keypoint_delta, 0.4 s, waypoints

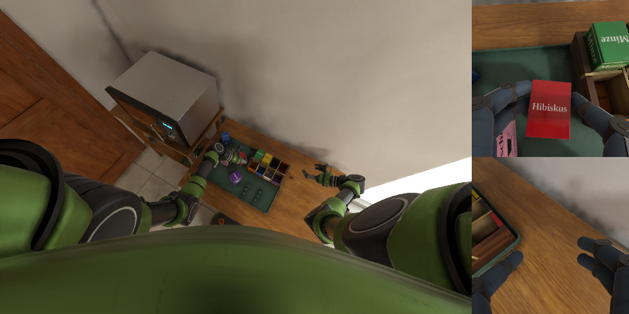R 436 913 325, -24 69 68, 94 0 34, 66, tips 0 -42 145, 12 41 146, -12 41 146. L 34 937 422, 39 81 44, 75 0 -67, 42, tips 0 30 145, 12 -30 146, -12 -30 146. Base. Head 5 66. Camera 1017, 0 91 41, 100 0 0

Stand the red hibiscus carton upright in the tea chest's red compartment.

R501500500495501497504501501t500500500i500500500m500500500 L510420500489500510511500490t500495498i500504499m500504499 B500500500
